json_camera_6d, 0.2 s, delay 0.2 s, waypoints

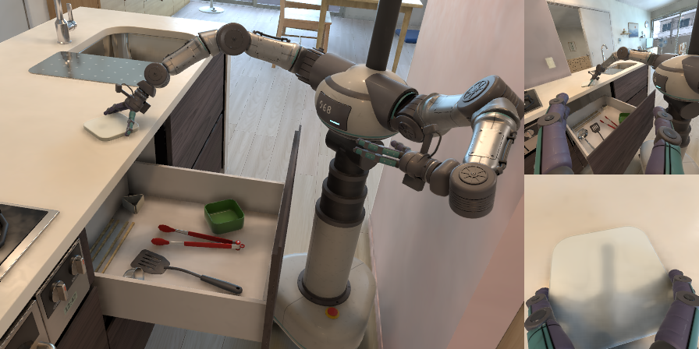R -390 -132 1173, -65 76 1, -60 -52 62, 83, tips 0 -64 86, 8 59 90, -8 68 84. L 199 -49 750, -60 -42 68, 77 -9 63, 83, tips 0 50 96, 8 -49 97, -8 -49 97. Camera 944, 7 -83 -55
{"right": {"position": [-0.390, -0.132, 1.173], "rotation": [-0.473, -0.394, -0.788, -0.596, -0.515, 0.616], "gripper": 0.083, "thumb": [0.000, -0.064, 0.086], "index": [0.008, 0.059, 0.090], "middle": [-0.008, 0.068, 0.084]}, "left": {"position": [0.199, -0.049, 0.750], "rotation": [0.207, -0.903, -0.376, 0.772, -0.085, 0.630], "gripper": 0.083, "thumb": [0.000, 0.050, 0.096], "index": [0.008, -0.049, 0.097], "middle": [-0.008, -0.049, 0.097]}}

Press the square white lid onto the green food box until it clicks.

{"right": {"position": [-0.360, -0.144, 1.195], "rotation": [-0.524, -0.373, -0.766, -0.562, -0.524, 0.640], "gripper": 0.083, "thumb": [0.000, -0.060, 0.089], "index": [0.008, 0.055, 0.093], "middle": [-0.008, 0.066, 0.085]}, "left": {"position": [0.199, -0.050, 0.751], "rotation": [0.207, -0.903, -0.375, 0.772, -0.085, 0.630], "gripper": 0.083, "thumb": [0.000, 0.050, 0.096], "index": [0.008, -0.049, 0.097], "middle": [-0.008, -0.049, 0.097]}}
